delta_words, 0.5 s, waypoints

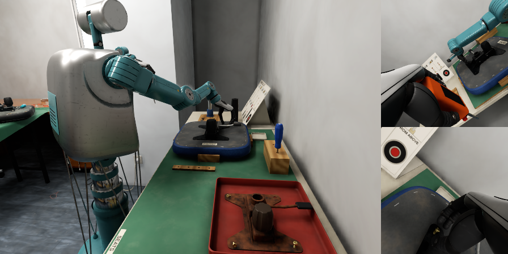R 190 391 1222, 0 100 0, 97 0 -24, 24, tips 15 27 124, 24 67 125, 6 66 125. L -274 145 1387, 21 98 -2, -97 21 9, 36, tips 16 -22 124, 21 -73 126, 5 -74 125. Base. Camera 492, -2 32 95, 100 5 0

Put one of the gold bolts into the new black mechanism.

R down 8 away 1 open 1t500499500i500499500m500501500 L up 1 tipaway 0 close 15t503470490i500522494m501507498 B500500500
